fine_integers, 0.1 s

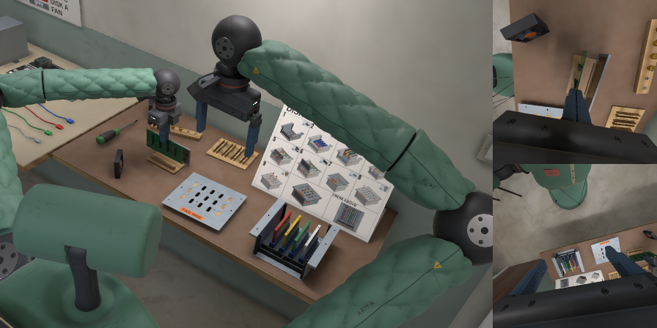R 425 3 484, 0 0 -100, 0 100 0, 110. L 727 420 116, 0 0 -100, 100 3 0, 0. Base. Camera -243 -410 1034, 70 37 -61, 55 -82 13
42520,276,48365,-5,-31389,44,11000,72749,41984,11634,-21893,-22525,19,36,0,0,0

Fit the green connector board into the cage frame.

42462,189,48386,-4,-31392,30,11000,73049,38508,15942,-21893,-22500,-11,0,-4,0,2
